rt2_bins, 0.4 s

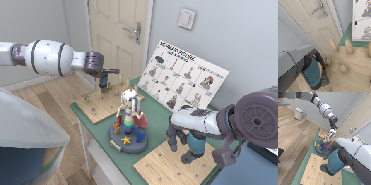R 520 -62 222, 0 -2 -100, 19 98 -2, 7, tips 21 38 153, 23 78 155, 8 54 93. L 653 513 33, 3 2 -100, -62 -79 -3, 7, tips 24 -37 133, 27 -74 135, 9 -54 86. Camera 239 -167 609, 57 56 -60, 74 -67 8

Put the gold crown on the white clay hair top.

0 128 128 128 128 128 128 239 128 128 128 128 128 128 128 128 128 111 88 178 128 128 104 247 128 128 128 128 128 128 128 128 128
